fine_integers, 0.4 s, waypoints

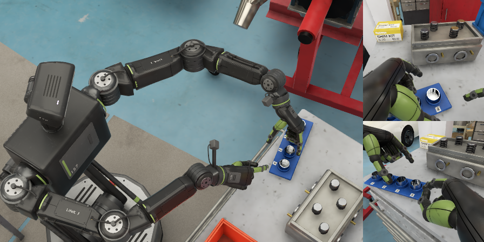R 552 281 985, -10 64 -76, 97 23 7, 0, tips 33 78 95, 28 109 122, 6 40 64, -10 38 59, -22 38 55. L 627 393 1018, 6 -56 -83, -99 -10 0, 60, tips 15 4 124, 15 -98 125, 6 -43 74, -10 -40 65, -22 -40 59. Camera 884 -449 2719, -31 38 -87, 84 55 -5
55215,28133,98545,-15546,-20275,-6473,0,3292,7836,9470,2805,10920,12155,568,4011,6414,-1014,3799,5879,-2205,3762,5482,62657,39333,101819,19840,-17917,6100,5999,1508,435,12446,1490,-9790,12532,646,-4337,7397,-994,-4045,6521,-2177,-3957,5887

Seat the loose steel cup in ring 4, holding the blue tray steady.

53523,24511,102098,-15507,-20283,-6420,0,3291,7831,9467,2819,10933,12149,568,4013,6405,-1032,3803,5917,-2190,3744,5501,59786,41967,105330,19806,-17915,6090,6037,1532,469,12445,1497,-9825,12527,572,-4318,7415,-998,-4023,6550,-2168,-3966,5922
